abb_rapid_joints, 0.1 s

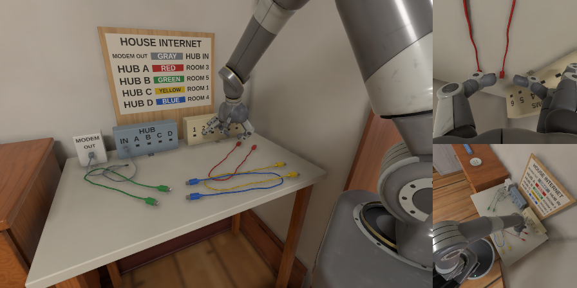R joints 3 24 -21 109 -22 37 -35, 584 -265 899, 18 -34 -93, 96 26 9, 31, tips 0 -28 158, 30 122 159, 0 26 160, -30 125 157. Torso joints 662. Base. Camera 164 402 1223, 55 -72 -42, -79 -61 1
MoveAbsJ [2.8,24.2,-20.5,109.1,-21.6,37.0,-34.9], vmax, fine, tool0;
g_MoveTo 31.1;
Set_thumb [0.0,-28.3,157.9];
Set_index [30.3,122.4,159.1];
Set_middle [0.0,26.1,159.8];
Set_ring [-30.3,124.6,156.9];
Set_torso [661.7];
Set_base [0.0,0.0,0.0];

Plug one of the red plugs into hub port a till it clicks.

MoveAbsJ [10.1,25.3,-17.6,110.3,-21.1,25.3,-43.9], vmax, fine, tool0;
g_MoveTo 30.9;
Set_thumb [0.0,-28.5,157.8];
Set_index [30.3,125.6,155.9];
Set_middle [0.0,26.4,159.8];
Set_ring [-30.3,124.4,157.2];
Set_base [0.1,0.0,0.0];
